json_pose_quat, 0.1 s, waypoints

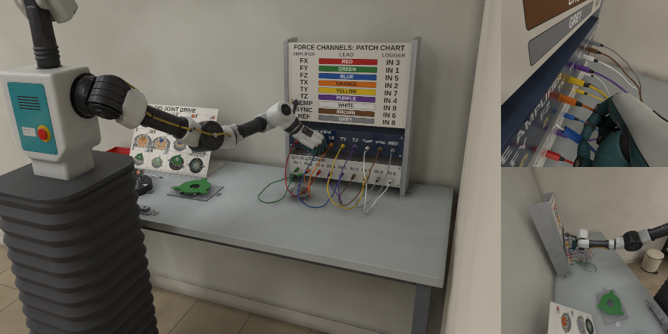R 614 -586 151, 40 -2 -91, -4 -100 0, 0, tips 17 37 107, 20 53 109, 6 45 64, -10 42 57, -21 41 52. Base. Camera -926 -1054 736, 84 41 -36, 42 -91 -5
{"arm": {"position": [0.614, -0.586, 0.151], "rotation": [0.004, 0.978, -0.021, 0.207], "gripper": 0.000, "thumb": [0.017, 0.037, 0.107], "index": [0.020, 0.053, 0.109], "middle": [0.006, 0.045, 0.064], "ring": [-0.010, 0.042, 0.057], "little": [-0.021, 0.041, 0.052]}, "base": [0.000, 0.000, 0.000]}

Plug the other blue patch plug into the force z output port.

{"arm": {"position": [0.622, -0.587, 0.148], "rotation": [0.000, 0.979, -0.008, 0.206], "thumb": [0.018, 0.042, 0.105], "index": [0.020, 0.048, 0.106], "little": [-0.022, 0.041, 0.051]}}
